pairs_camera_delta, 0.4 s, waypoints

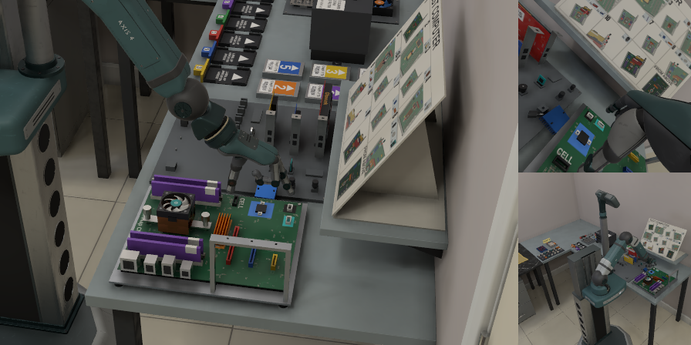R 4 31 1562, 8 81 59, 99 3 -17, 70, tips 15 -12 123, 16 104 124, 6 43 75. Base. Camera 1040, 2 -80 -60

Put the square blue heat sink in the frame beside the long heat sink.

position x=+10 y=-22 z=+55 rotation rx=+5.4 ry=-1.1 rz=+3.1 grip=-27 thumb thumb_x=+0 thumb_y=+21 thumb_z=+1 index index_x=-1 index_y=-17 index_z=+1 middle middle_x=-1 middle_y=+0 middle_z=+1 | base forward=+0 left=+0 turn_left=+0.0
